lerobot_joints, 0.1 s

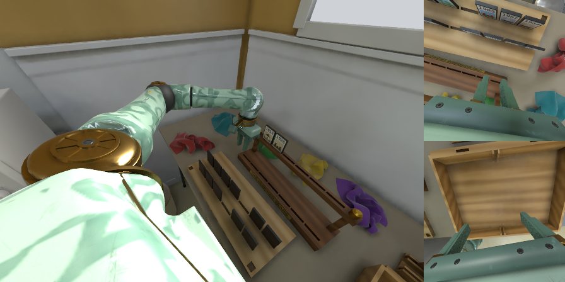R joints 101 80 -107 127 -126 96 18, 352 -355 981, 1 0 -100, 1 -100 0, 110. L joints 80 59 -81 96 114 -104 64, 483 343 964, 0 0 -100, 11 99 0, 26. Torso joints 364. Base. Camera 108 66 1406, 45 58 -68, 79 -61 0
{"right_j1.pos": 101.3, "right_j2.pos": 80.1, "right_j3.pos": -107.3, "right_j4.pos": 127.2, "right_j5.pos": -125.7, "right_j6.pos": 95.5, "right_j7.pos": 18.4, "right_grip.pos": 100, "left_j1.pos": 79.7, "left_j2.pos": 58.7, "left_j3.pos": -81.1, "left_j4.pos": 96.3, "left_j5.pos": 113.8, "left_j6.pos": -104.0, "left_j7.pos": 63.7, "left_grip.pos": 23, "t1.pos": 364.0, "forward.pos": 0.0, "left.pos": 0.0, "turn_left.pos": 0.0}

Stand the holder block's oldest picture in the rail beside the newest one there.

{"right_j1.pos": 101.3, "right_j2.pos": 80.0, "right_j3.pos": -107.3, "right_j4.pos": 127.2, "right_j5.pos": -125.7, "right_j6.pos": 95.6, "right_j7.pos": 18.4, "right_grip.pos": 100, "left_j1.pos": 72.5, "left_j2.pos": 66.7, "left_j3.pos": -78.3, "left_j4.pos": 103.3, "left_j5.pos": 110.1, "left_j6.pos": -99.8, "left_j7.pos": 35.4, "left_grip.pos": 23, "t1.pos": 364.1, "forward.pos": 0.0, "left.pos": 0.0, "turn_left.pos": 0.0}
